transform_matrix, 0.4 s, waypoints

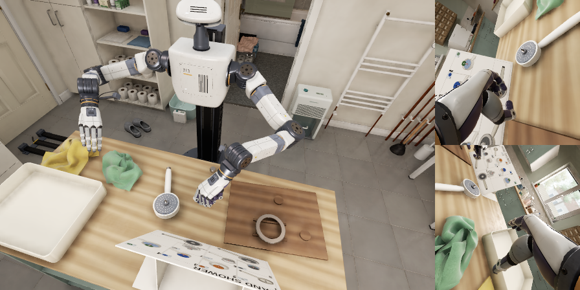R 540 -291 193, 40 -6 -91, 69 68 26, 96, tips 15 -12 123, 21 106 124, 4 106 125, -13 107 122, -28 104 102. L 627 211 107, 22 11 -97, -58 81 -4, 15, tips 17 -26 106, 17 -68 108, 6 -44 74, -10 -41 65, -22 -39 59. Base. Camera 1016 312 845, -67 -15 -73, -25 97 4
right matrix: -0.607 0.686 0.401 0.540 0.731 0.680 -0.056 -0.291 -0.311 0.260 -0.914 0.193; gripper: 0.096; thumb: 0.015 -0.012 0.123; index: 0.021 0.106 0.124; middle: 0.004 0.106 0.125; ring: -0.013 0.107 0.122; little: -0.028 0.104 0.102
left matrix: -0.784 -0.580 0.221 0.627 -0.570 0.813 0.114 0.211 -0.246 -0.036 -0.969 0.107; gripper: 0.015; thumb: 0.017 -0.026 0.106; index: 0.017 -0.068 0.108; middle: 0.006 -0.044 0.074; ring: -0.010 -0.041 0.065; little: -0.022 -0.039 0.059
base: 0.000 0.000 0.000

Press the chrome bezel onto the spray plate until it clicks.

right matrix: -0.607 0.686 0.401 0.540 0.731 0.680 -0.057 -0.291 -0.312 0.258 -0.914 0.193
left matrix: -0.659 -0.738 0.142 0.617 -0.734 0.673 0.091 0.316 -0.163 -0.044 -0.986 0.106; index: 0.017 -0.067 0.107; ring: -0.010 -0.041 0.066; little: -0.021 -0.040 0.058
